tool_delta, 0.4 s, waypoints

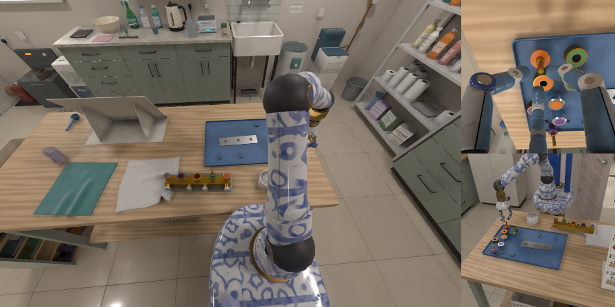R 318 611 490, 0 100 0, -87 -1 50, 25, tips 0 -20 147, 18 10 147, -18 10 147. Base. Head -4 54. Camera 1588, 0 81 59, 100 0 0

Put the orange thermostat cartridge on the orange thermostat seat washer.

R501500539500500500501t500500500i500500500m500500500 B500500500
